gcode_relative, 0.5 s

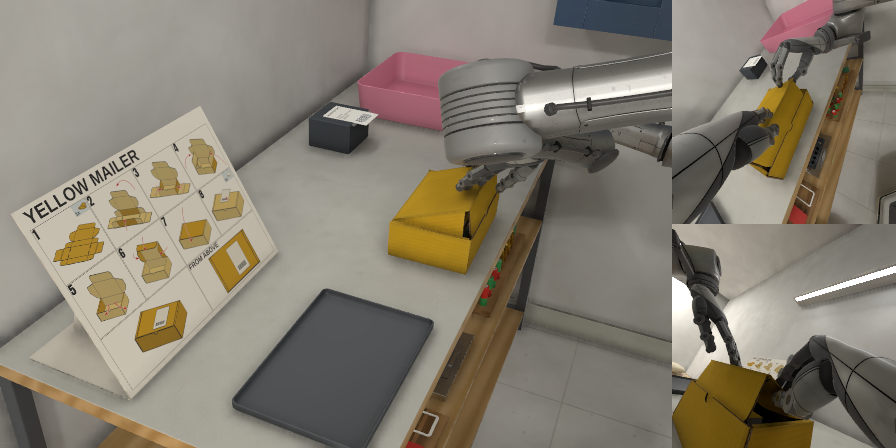R 554 -263 892, 41 79 -46, 47 25 84, 3, tips 17 40 134, 24 59 134, 7 59 134, -11 56 129. L 449 -78 906, -13 11 -99, -76 62 17, 40, tips 30 -105 101, 29 -155 104, 4 -166 110, -19 -156 105. Base. Camera 354 1014 1512, 31 -80 -52, -93 -37 2

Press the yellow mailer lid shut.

T1 G91 G1 X0.3 Y0.4 Z0.1 A0.0 B0.0 C0.0 S15.6
T1 M100 (thumb) -1.2 -8.8 1.3
T1 M100 (index) 0.6 9.6 0.3
T1 M100 (middle) 0.2 8.9 0.5
T1 M100 (ring) 0.0 10.0 1.0
T2 G91 G1 X0.0 Y0.0 Z0.0 A0.0 B0.0 C0.0 S39.5
